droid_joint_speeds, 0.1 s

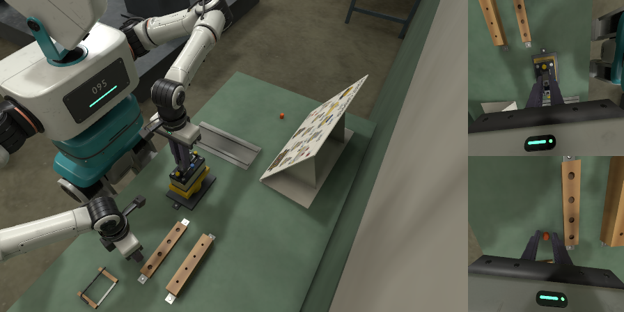R joints 98 57 -114 120 -95 73 -12, 381 -247 17, 0 0 -100, 97 -26 0, 32. L joints 116 16 -103 103 -66 79 -8, 386 15 173, 0 -1 -100, -100 0 0, 15. Torso joints 373. Base. Camera 781 -351 882, -31 52 -80, 86 52 1

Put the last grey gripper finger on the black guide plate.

[0.00, 0.00, 0.00, 0.00, 0.00, 0.00, 0.00, 0.93, 0.00, 0.00, 0.00, 0.00, 0.00, 0.00, 0.00, 0.76, 0.000, 0.000, 0.000, 0.00]
